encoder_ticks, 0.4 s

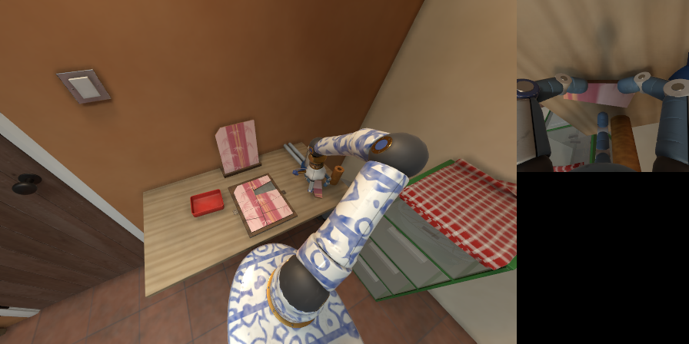R joints 69 44 46 104 -53 53 52, 426 -303 822, -5 -15 -99, 68 -73 8, 59, tips 0 -29 133, 25 14 133, -47 27 146. Torso joints 475. Base. Camera 15 126 1498, 64 -22 -74, -32 -95 0
2836,2552,2575,3237,1449,2645,2635,59,0,-29,133,25,14,133,-47,27,146,475,0,0,2048

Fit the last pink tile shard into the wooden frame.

2824,2567,2555,3240,1432,2625,2650,59,0,-29,133,25,15,132,-48,28,147,475,0,0,2048
